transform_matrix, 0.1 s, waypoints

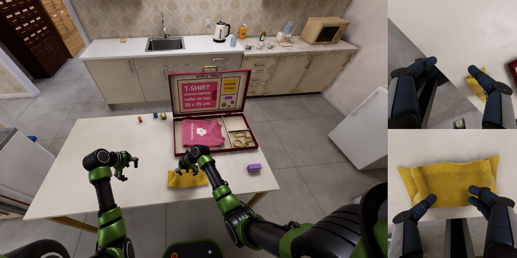R 516 -9 70, 0 0 -100, -1 -100 0, 61, tips 0 -40 146, 12 38 147, -12 38 146. L 502 294 183, 0 0 -100, 76 -65 0, 59, tips 0 39 145, 12 -37 146, -12 -37 146. Base. Head -6 49. Camera 112 -7 937, 65 -7 -75, -10 -100 0
right matrix: 1.000 -0.006 0.001 0.516 -0.006 -1.000 -0.002 -0.009 0.001 0.002 -1.000 0.070; gripper: 0.061; thumb: 0.000 -0.040 0.146; index: 0.012 0.038 0.147; middle: -0.012 0.038 0.146
left matrix: 0.652 0.758 0.002 0.502 0.758 -0.652 -0.004 0.294 -0.001 0.004 -1.000 0.183; gripper: 0.059; thumb: 0.000 0.039 0.145; index: 0.012 -0.037 0.146; middle: -0.012 -0.037 0.146
base: 0.000 0.000 0.000
head: -0.099 0.851

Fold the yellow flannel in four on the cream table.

right matrix: 1.000 -0.005 -0.005 0.516 -0.005 -1.000 0.000 -0.009 -0.005 0.000 -1.000 0.066; gripper: 0.062; index: 0.012 0.038 0.146
left matrix: 0.652 0.758 0.002 0.502 0.758 -0.652 -0.003 0.294 -0.001 0.003 -1.000 0.183; gripper: 0.060; index: 0.012 -0.037 0.147; middle: -0.012 -0.038 0.147
